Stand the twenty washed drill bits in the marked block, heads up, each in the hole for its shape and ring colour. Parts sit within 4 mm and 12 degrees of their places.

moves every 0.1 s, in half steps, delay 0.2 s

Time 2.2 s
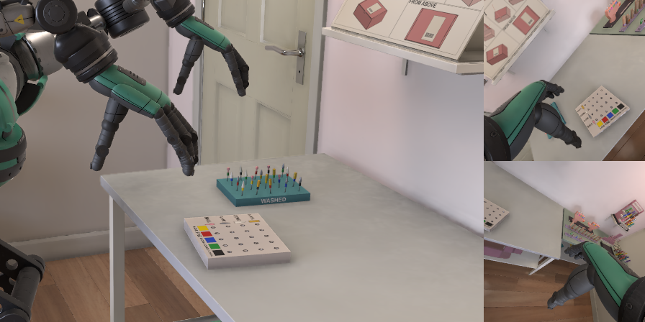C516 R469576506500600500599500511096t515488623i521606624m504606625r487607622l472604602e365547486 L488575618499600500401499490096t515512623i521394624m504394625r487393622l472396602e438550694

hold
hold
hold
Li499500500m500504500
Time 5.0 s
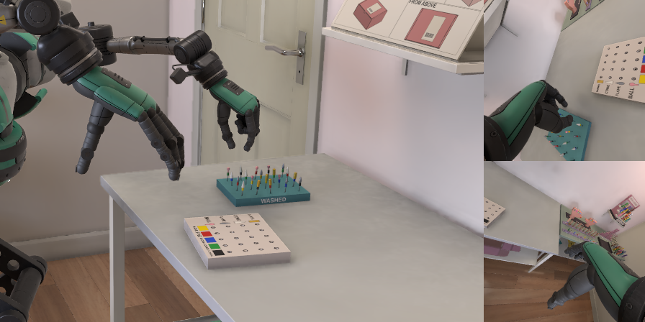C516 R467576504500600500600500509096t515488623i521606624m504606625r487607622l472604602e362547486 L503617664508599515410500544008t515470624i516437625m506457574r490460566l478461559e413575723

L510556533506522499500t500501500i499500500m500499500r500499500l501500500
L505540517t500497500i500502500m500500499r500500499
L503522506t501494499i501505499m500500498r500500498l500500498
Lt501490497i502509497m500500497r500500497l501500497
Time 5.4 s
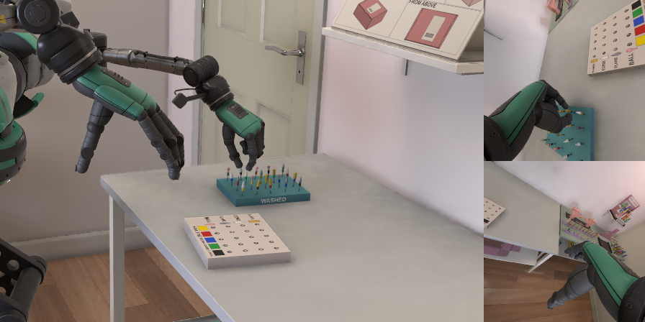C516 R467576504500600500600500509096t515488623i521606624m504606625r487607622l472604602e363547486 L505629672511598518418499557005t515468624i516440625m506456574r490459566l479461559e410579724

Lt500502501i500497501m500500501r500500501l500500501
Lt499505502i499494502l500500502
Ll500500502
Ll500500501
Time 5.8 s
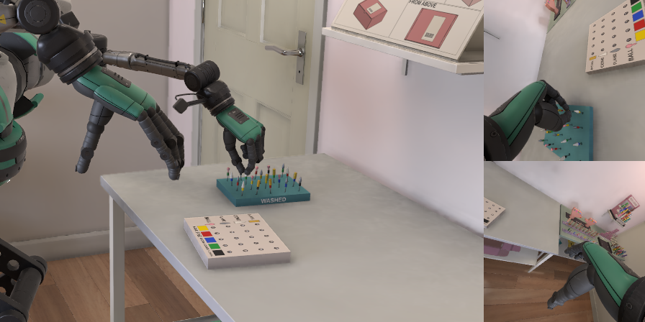C516 R467576504500600500600500509096t515488623i521606624m504606625r487607622l472604602e363547486 L505630672511598518418499557001t516465624i516441625m506456573r490460565l479461559e410579724

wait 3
L497506496
L497516492
L497534494
L498546500502500498500e500506500
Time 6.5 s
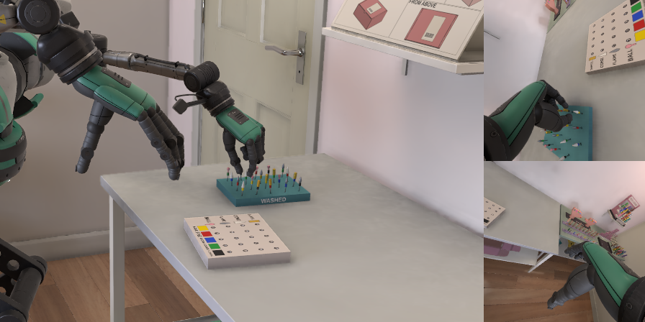C516 R467576504500600500600500509096t515488623i521606624m504606625r487607622l472604602e363547486 L504632672511598518418499557004t515467625i516439625m506456574r490460566l479461560e410579724

L498542502
L498524502
L498510500
hold
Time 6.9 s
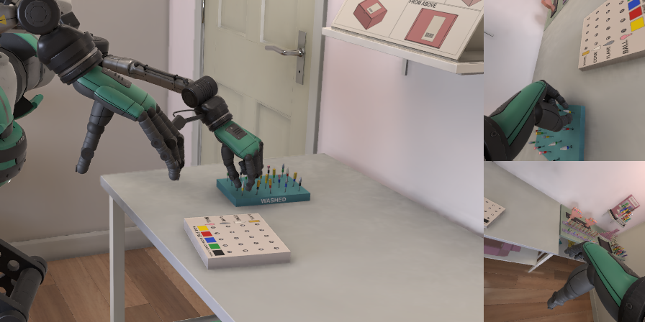C516 R467576504500600500600500509096t515488623i521606624m504606625r487607622l472604602e363547486 L504639672512598518418499557004t515467625i516439625m506456574r490460566l479461560e410581724

L500500500
hold
Lt500496500i500502500
Lt500494500i500504500
Lt500494500i500505500
Lt500495500i500505500
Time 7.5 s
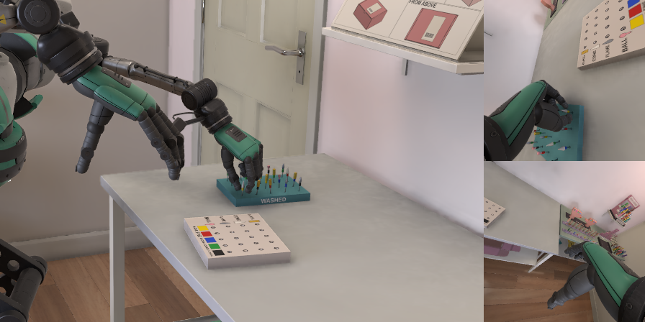C516 R467576504500600500600500509096t515488623i521606624m504606625r487607622l472604602e363547486 L504640672512598518418499557002t515466625i516440625m506456574r490460566l479461560e410581724

Lt500499500i501505500
Lt500498499i500502500
Lt500497499i500501499m500500499r500500499l500500499
hold
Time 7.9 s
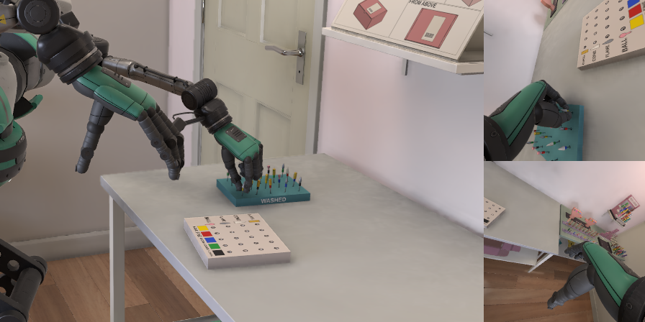C516 R467576504500600500600500509096t515488623i521606624m504606625r487607622l472604602e363547486 L504640672512598518418499557000t515462625i516445626m506456574r490460566l479461560e410581724

hold
Lm500500499r500500499
hold
hold
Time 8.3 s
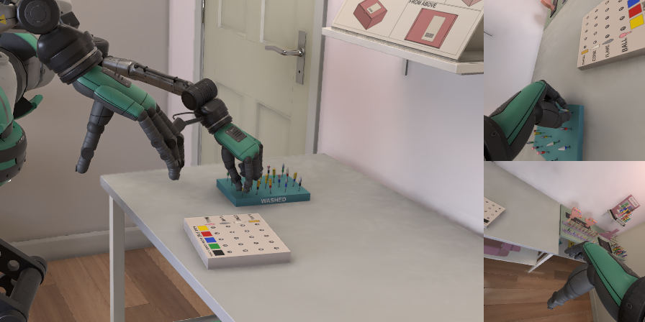C516 R467576504500600500600500509096t515488623i521606624m504606625r487607622l472604602e363547486 L504640672512598518418499557000t515461625i516444625m506456573r490460565l478461559e410581724

hold
hold
L500498498
Ll501499499
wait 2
L496494501494500491500
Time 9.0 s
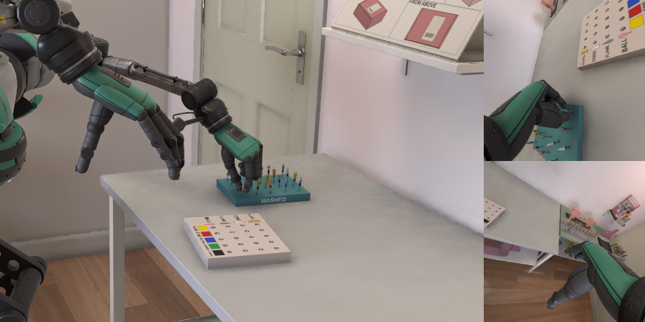C516 R467576504500600500600500509096t515488623i521606624m504606625r487607622l472604602e363547486 L504640672512598518418499557000t515462625i516444625m506456573r490460565l479461558e410581724

L494490503491500483500t501498499
L494478503494500487500
L498466500
L500444488
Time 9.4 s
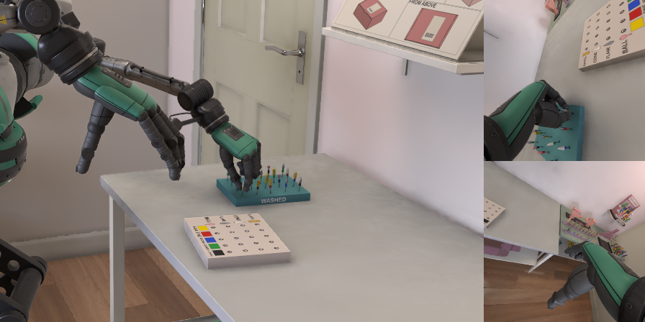C516 R467576504500600500600500509096t515488623i521606624m504606625r487607622l472604602e363547486 L504638672519597515418507557000t515461624i516444625m506456573r490460565l479460558e406581726

L501432469498498500500
L499440439498494498500
L501462411500492498500e555488476
L501482392500492498500
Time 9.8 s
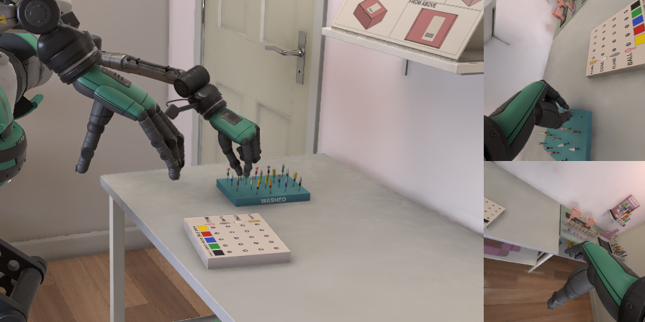C516 R467576504500600500600500509096t515488623i521606624m504606625r487607622l472604602e363547486 L504627668520597514418509556000t515461624i516444625m506456573r490460565l479460558e409579725

L501494388500492498500
L499502389500492498500
L499506392500492498500
L502520406500494498500e566508446
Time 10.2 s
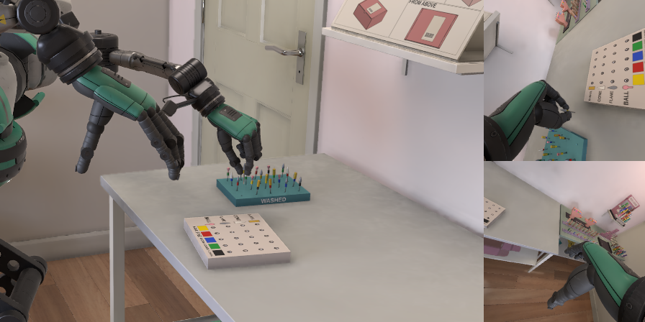C516 R467576504500600500600500509096t515488623i521606624m504606625r487607622l472604602e363547486 L504624646520597515414510551000t515461624i516444625m506456573r490460565l479460558e424579717

L501534425500496498500e551512453
L500538455500498498500e529514470
L499532482500498498500
L499520496
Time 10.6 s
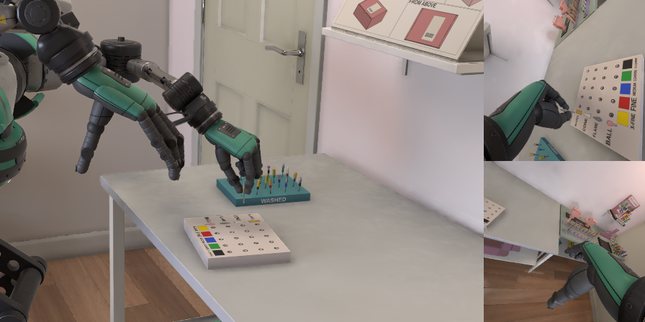C516 R467576504500600500600500509096t515488623i521606624m504606625r487607622l472604602e363547486 L504628628521597516413511547000t515461624i516444625m506456573r490460565l479460558e435581707

hold
hold
hold
hold
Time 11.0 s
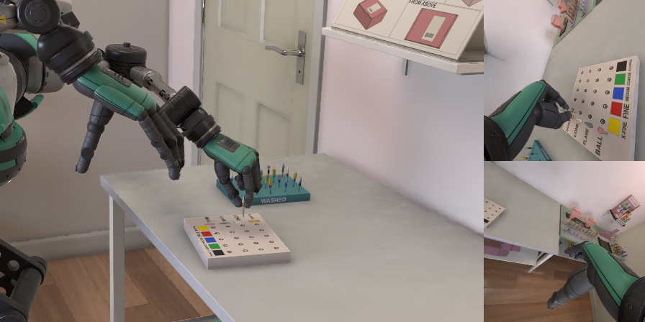C516 R467576504500600500600500509096t515488623i521606624m504606625r487607622l472604602e363547486 L504632627521596516412512547000t515461624i516444625m506456573r490460565l479460558e435582707

L500510498503500504500
L501520494505500507500
L501520494
L502512498
L500508500
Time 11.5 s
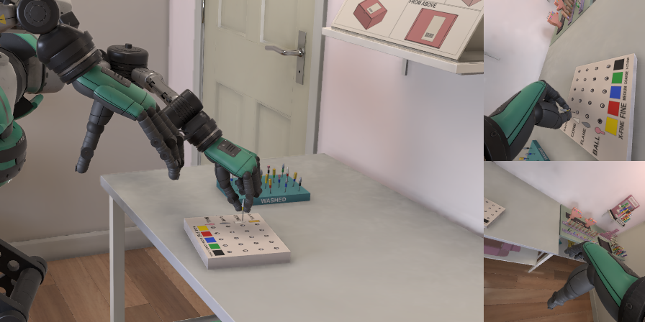C516 R467576504500600500600500509096t515488623i521606624m504606625r487607622l472604602e363547486 L504635626518597518412508547000t515461624i516444625m506456573r490460565l479460558e437583705

L500510500
L500514500
L498516500
L498510500
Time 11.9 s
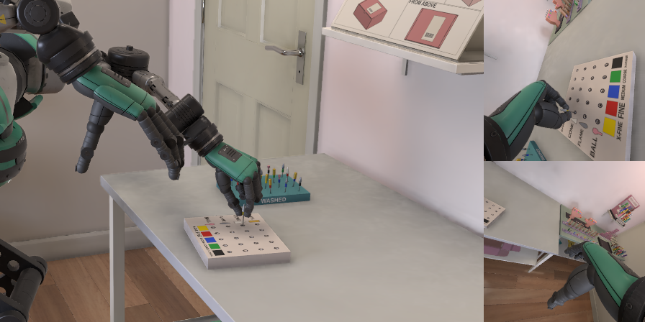C516 R467576504500600500600500509096t515488623i521606624m504606625r487607622l472604602e363547486 L505637626518597518412508547000t515461624i516444625m506456573r490460565l479460558e437584705

hold
hold
Lt499499500
Lt500499500i500501500
Lt500501500i500499500
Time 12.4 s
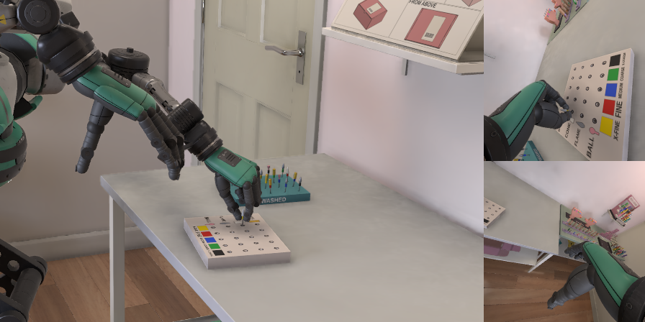C516 R467576504500600500600500509096t515488623i521606624m504606625r487607622l472604602e363547486 L504639626518597518412508547000t515461624i516444625m506456573r490460565l479460558e437585705

Li500498500
Lt501502500i500497500
Lt500503500
Lt500505500i499497500m500500501r500500501l500500501
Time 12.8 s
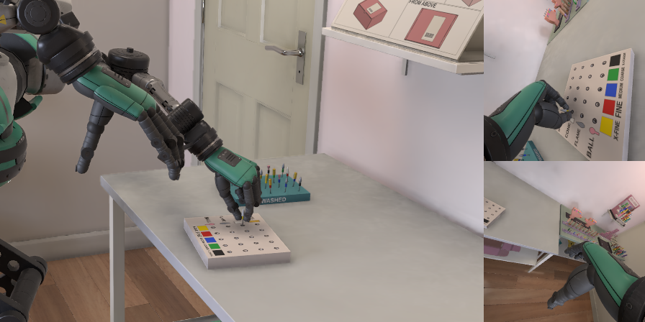C516 R467576504500600500600500509096t515488623i521606624m504606625r487607622l472604602e363547486 L504639626518597518412508547000t515462624i516443625m506456573r490460565l479460558e436585705

hold
hold
Lm500500501l500501501
L500498500i500499500
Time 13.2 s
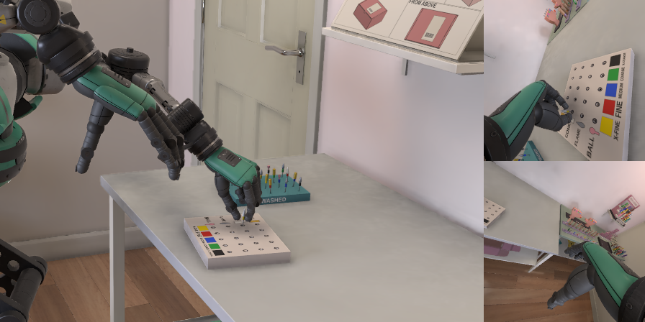C516 R467576504500600500600500509096t515488623i521606624m504606625r487607622l472604602e363547486 L504639626518597518412508547004t515467624i516440625m506456574r490460565l479460559e436585705

L500484500
L500466502
L503448520500502502500
L507442541501502504500e478468526
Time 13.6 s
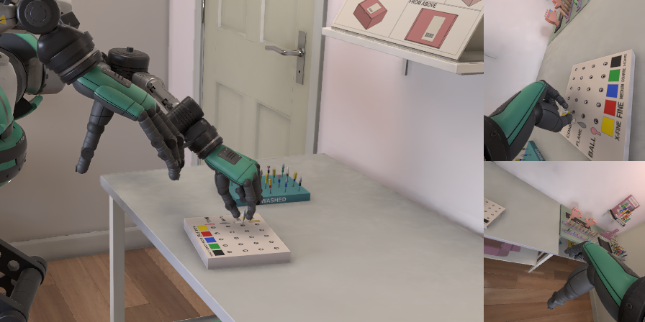C516 R467576504500600500600500509096t515488623i521606624m504606625r487607622l472604602e363547486 L505635626518597518412508547004t515467624i516439625m506456574r490460566l479461559e436584705

L515458573501504506500e464472539
L519480594499506508500e453484545
L521496608500508510500e451494543
L523496610502508510500e454494537
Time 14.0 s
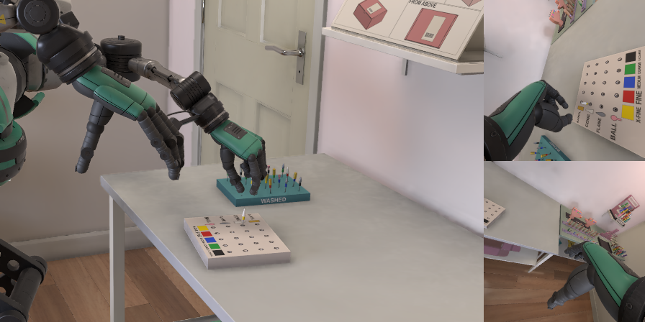C516 R467576504500600500600500509096t515488623i521606624m504606625r487607622l472604602e363547486 L507627639515597518413504550004t515467624i516439625m506456574r490460566l479461559e430579712

L523500608502508510500e460496529
L520500604501508508500
L519508594501508508500
L516514580501506506500
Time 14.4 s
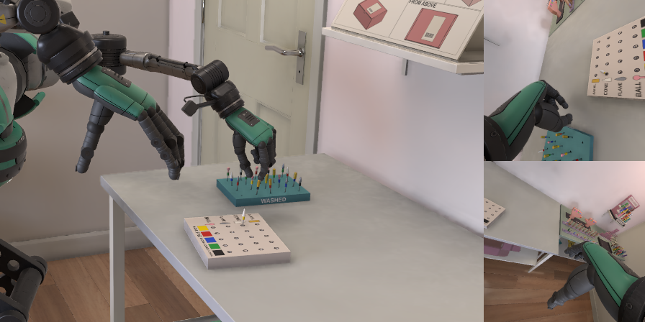C516 R467576504500600500600500509096t515488623i521606624m504606625r487607622l472604602e363547486 L511627662509598518416498555004t515467624i516439625m506456574r490460566l479461559e421578719

L511522553
L505522528500500502500
L501514508
hold
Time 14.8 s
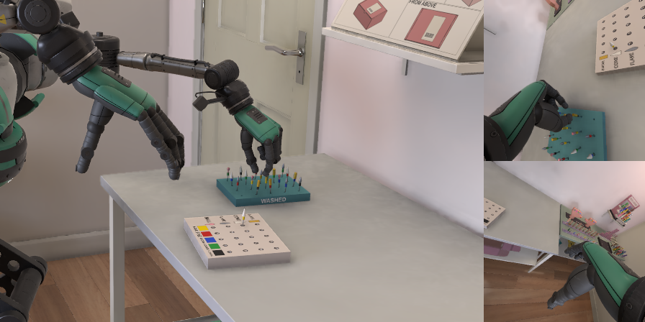C516 R467576504500600500600500509096t515488623i521606624m504606625r487607622l472604602e363547486 L513631674507598518418495557004t515467624i516439625m506456574r490460566l479461559e418579720

hold
hold
hold
L496524501
L494546503502502500500
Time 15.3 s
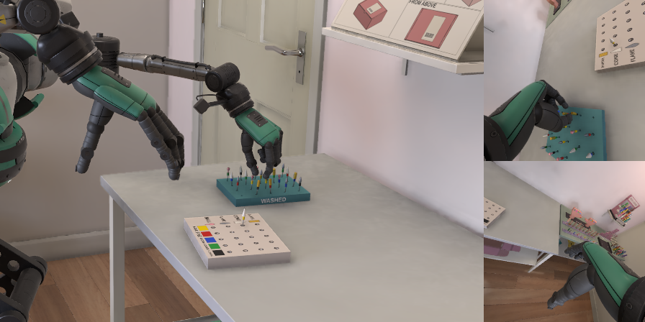C516 R467576504500600500600500509096t515488623i521606624m504606625r487607622l472604602e363547486 L514632674506598518418495557004t515467624i516439625m506456574r490460566l479461559e418580720

L493546505
L496526503
L498512500
hold
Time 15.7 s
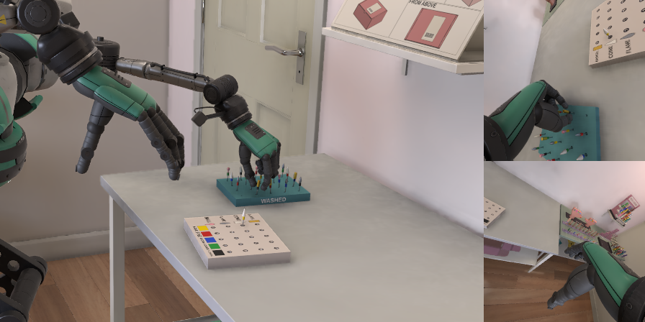C516 R467576504500600500600500509096t515488623i521606624m504606625r487607622l472604602e363547486 L512640675507598519418495557004t515467624i516439625m506456574r490460566l479461559e418582721

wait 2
Lt500495500i500504500
hold
Lt500495500i501505500
Lt500495500i501505500
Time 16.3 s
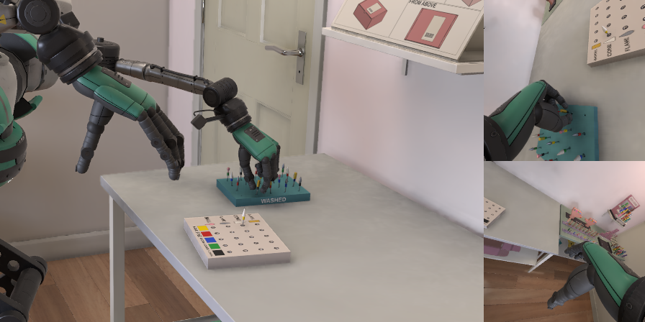C516 R467576504500600500600500509096t515488623i521606624m504606625r487607622l472604602e363547486 L512640674507598519418495557002t515465624i516441625m506456574r490460566l479461559e418582721

Lt500501500i501505500
Lt500501500i500505500
Lt500498499i500501499m500500499
Lt500496499i500500499r500500499l500500499
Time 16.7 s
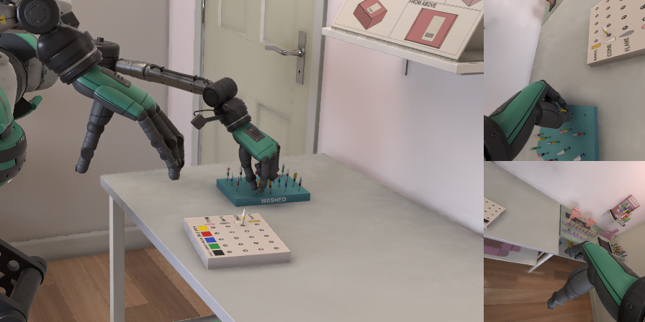C516 R467576504500600500600500509096t515488623i521606624m504606625r487607622l472604602e363547486 L512640674507598519418495557000t515463625i517445626m506456574r490460566l479461559e418582721

Lt500494499i500501499
Lm500500499
hold
L498498500499500496500
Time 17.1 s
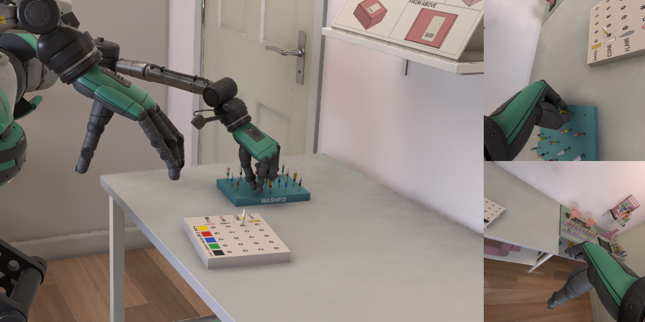C516 R467576504500600500600500509096t515488623i521606624m504606625r487607622l472604602e363547486 L512640674507598519418495557000t515464625i517448626m506456573r490460565l478461559e418582721

L494494503498500486500
L494484503497500484500
L496472501498500490500
L499456494e496482503
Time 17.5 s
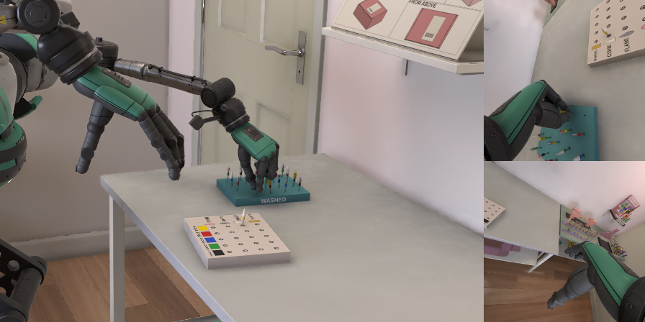C516 R467576504500600500600500509096t515488623i521606624m504606625r487607622l472604602e363547486 L512639675512598518418500557000t515463625i517449625m506456573r490460565l478461558e414582722

L501438482500498500500t500496499i500498500
L505436457500498500500t500495500i500499500
L507454426500496500500
L511474403500496500500t500495499m500500501r500500501
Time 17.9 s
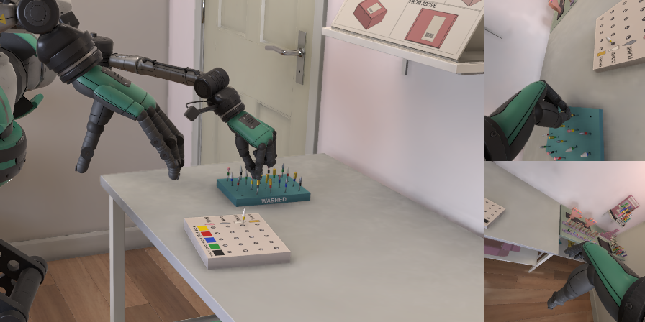C516 R467576504500600500600500509096t515488623i521606624m504606625r487607622l472604602e363547486 L512629672515597518418503557000t515461625i517450625m506456573r490460565l478461558e415579722

L512490392498496500500t501496499l501500501e562494459
L512498392500496500500e561494455
L512500392500494498500e564496446
L512500392500494498500e563498440
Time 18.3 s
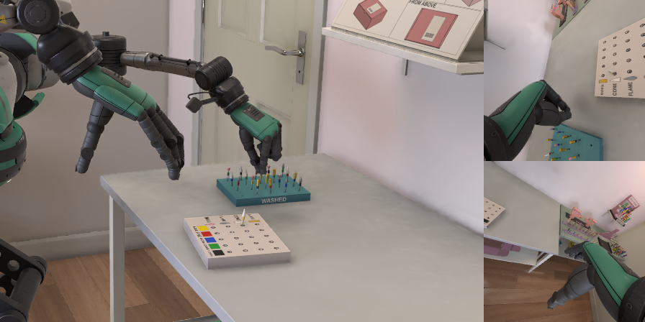C516 R467576504500600500600500509096t515488623i521606624m504606625r487607622l472604602e363547486 L514625652514597517416502554000t515461625i517450625m506456574r490460566l479461559e428578714

L512498392500494498500
L512498392m500500501
L512500392498496498500
L510502395498494498500t500496499i500499500e549498420
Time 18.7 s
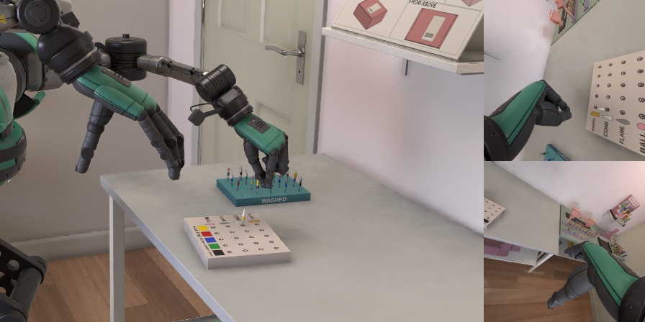C516 R467576504500600500600500509096t515488623i521606624m504606625r487607622l472604602e363547486 L517624630514597518414503551000t515461626i517450625m506456574r490460566l479461559e441577700

L510506395e546496413
L510516405500496500500
L508534421
L505544450500498498500
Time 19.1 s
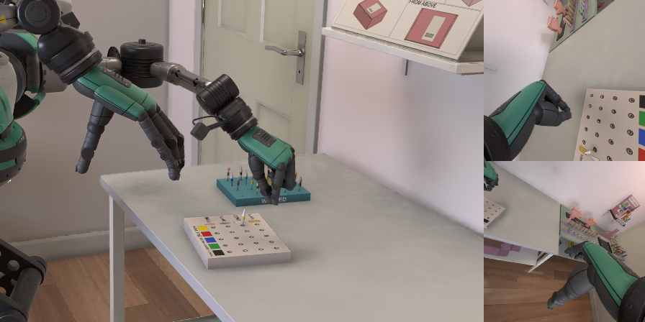C516 R467576504500600500600500509096t515488623i521606624m504606625r487607622l472604602e363547486 L520625608514597518412504548000t514461626i517450625m506456574r490460566l479461559e450578683

L502540477t501497499
L501526494
Lt500497499i500498501
hold
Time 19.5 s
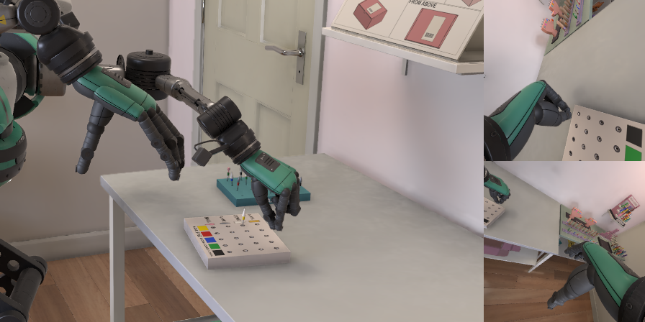C516 R467576504500600500600500509096t515488623i521606624m504606625r487607622l472604602e363547486 L521634599514597518412504547000t514461625i517450625m506456575r490460566l479461559e452582676

hold
Lt500496499i500501500m500500499
Lt501496499i500502499
Lr500500499l500499499
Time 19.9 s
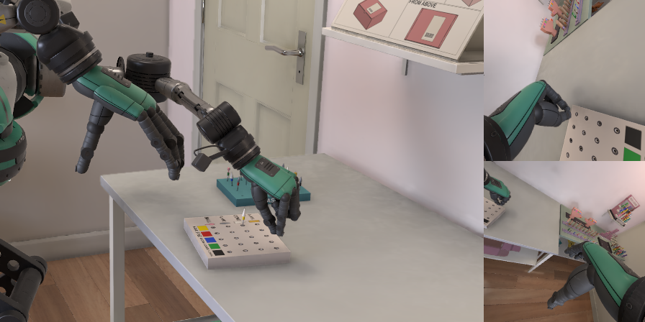C516 R467576504500600500600500509096t515488623i521606624m504606625r487607622l472604602e363547486 L521634599515597518412504547000t514460625i517448626m506456574r490460566l479461559e452582676

L498500500m500500499
hold
L500492500t500498499i500502499
L500480500t500502499i499498500
L497470517t500507500i499493500m500500501r500500501l500501501
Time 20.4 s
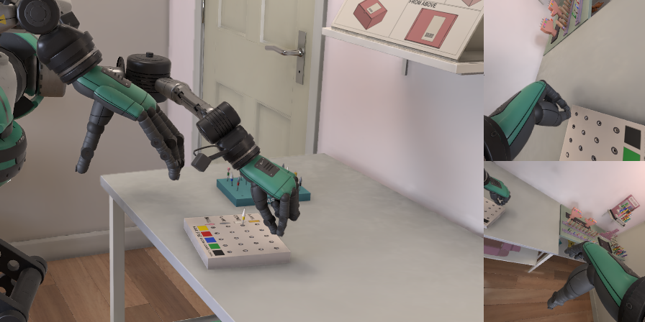C516 R467576504500600500600500509096t515488623i521606624m504606625r487607622l472604602e363547486 L521634599515597518412504547000t515459625i517447626m506456573r490460565l479460558e452582676

L494468548t500508500i499492500e488480545
L492474581500502500500e476482571
L489486601498504500500t501503500e463492588
L489492610498506500500e453500592
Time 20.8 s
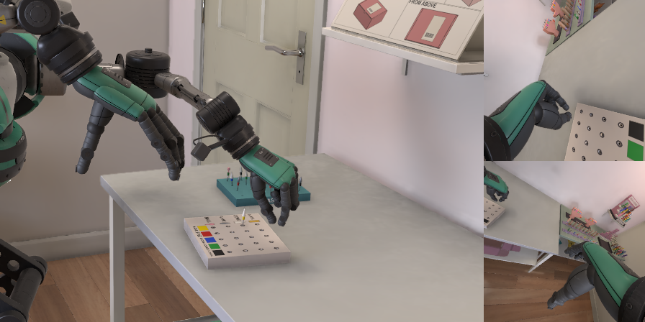C516 R467576504500600500600500509096t515488623i521606624m504606625r487607622l472604602e363547486 L520629605515597518412505547002t514466625i516441625m506456574r490460566l479461559e449579685

L487498612498506500500e446502587
L487500610500506500500e441502581
L487500610500506500500e438500576
L487502612498506502500e437500568
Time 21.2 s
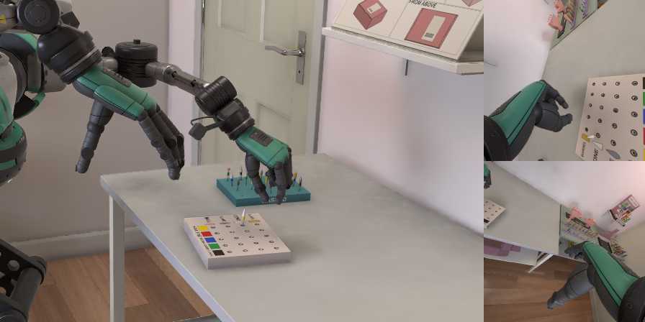C516 R467575504500600500600500509096t515488623i521606624m504606625r487607622l472604602e362547486 L518627627516597516414506551004t515467624i516439625m506456574r490460566l479461559e438579703

L489500612498506502500e432500563
L489496612498504500500e432498555
L485500610498504500500e431500549
L486504606500504500500e438502539
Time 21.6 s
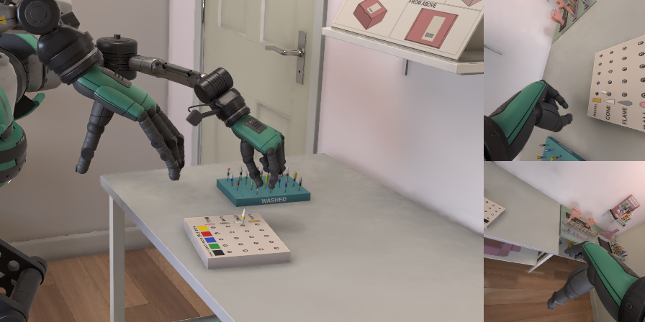C516 R467576504500600500600500509096t515488623i521606624m504606625r487607622l472604602e363547486 L515627647516598515416506554004t515467624i516439626m506456574r490460566l479461559e428579714

L490508595500504500500e446500530
L492518572
L495522543500502500500
L498520521
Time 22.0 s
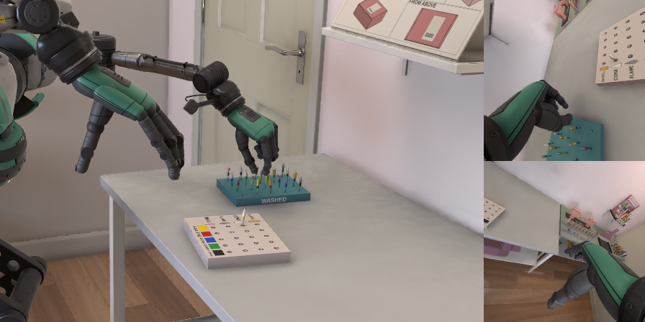C516 R467575504500600500600500509096t515488623i521606624m504606625r487607622l472604602e363547486 L512629671517598513418506556004t515467624i516439626m506456574r490460566l479461559e413579723

hold
hold
hold
hold
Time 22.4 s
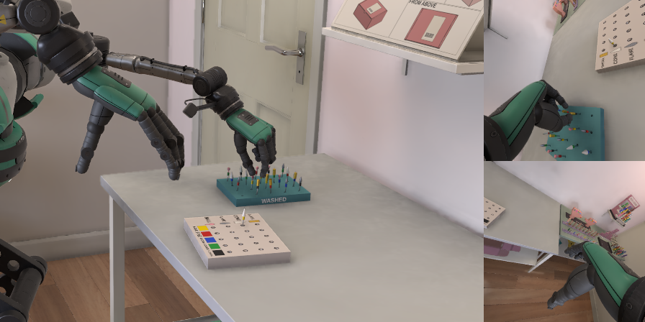C516 R467576504500600500600500509096t515488623i521606624m504606625r487607622l472604602e363547486 L512632675517598513418506557004t515467624i516439626m506456574r490460566l479461559e411580724

hold
L505508505487500506500
L508516513476500512500
L506526509479500510500
L500532500
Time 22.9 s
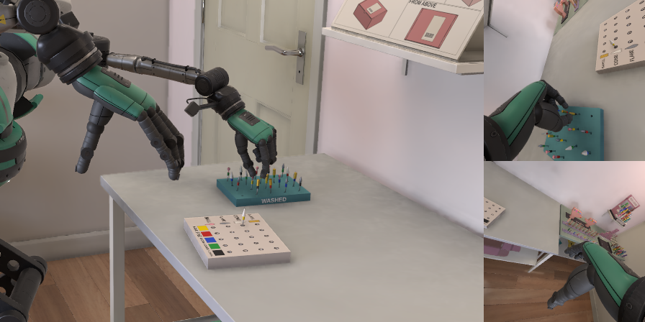C516 R467576504500600500600500509096t515488623i521606624m504606625r487607622l472604602e363547486 L512633676513599505418508556004t515467624i516439626m506456574r490460566l479461559e412581724

L497530496
L497522496
hold
L500504500
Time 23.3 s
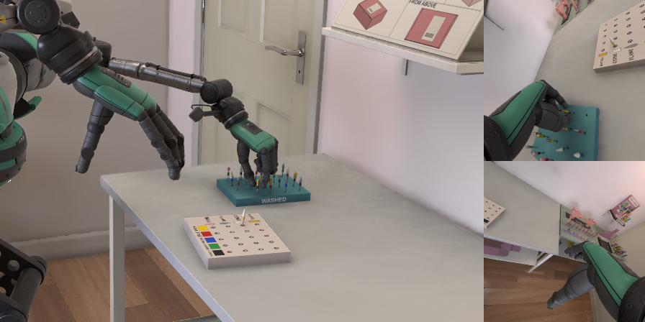C516 R467576504500600500600500509096t515488623i521606624m504606625r487607622l472604602e363547486 L512639676511599501418508556004t515467624i516439626m506456574r490460566l479461559e412583723

hold
hold
Lt499496500i500503500
Lt500494500i501505500
Li501505500
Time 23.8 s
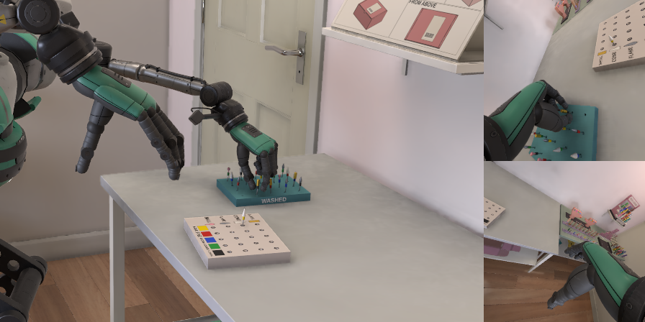C516 R467576504500600500600500509096t515488623i521606624m504606625r487607622l472604602e363547486 L512640676511599501418508556004t515467625i516440626m506456574r490460566l479461559e412583723

Lt500495500i501506500
Lt500495500i500505500
Li500505500
Lt500499499i500501499
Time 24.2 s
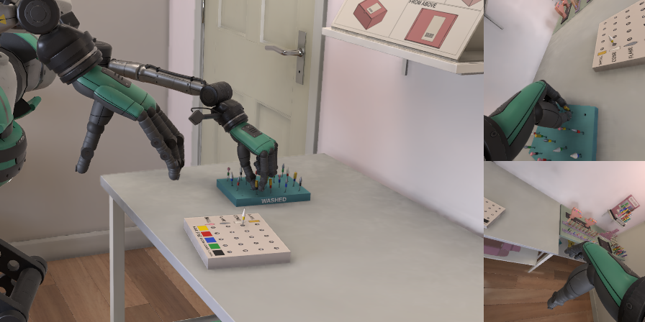C516 R467576504500600500600500509096t515488623i521606624m504606625r487607622l472604602e363547486 L512640676511599501418508556000t515461625i516446626m506456574r490460566l479461559e412583723

Li500501499m500501499r500500499l500499499
Li500500499
hold
Lm500500499r500500499
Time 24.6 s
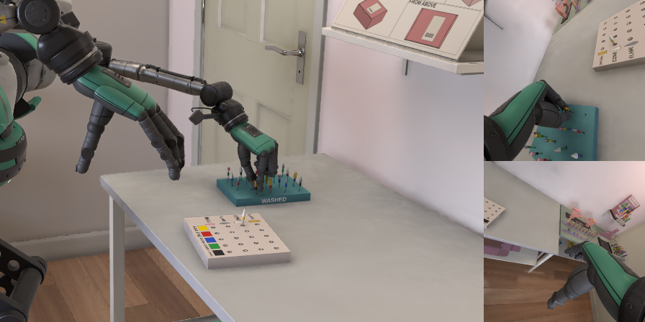C516 R467576504500600500600500509096t515488623i521606624m504606625r487607622l472604602e363547486 L513640676511599501418508556000t514461624i516448626m506457573r490460565l478460558e412583723

Lt501499500
hold
Lt500501500m500500501r500500501
Lt500501500i500498501
Lt500502500i500497501
Lt500503500i499496501
Lt500506500i499492500
Li499491499l500500501
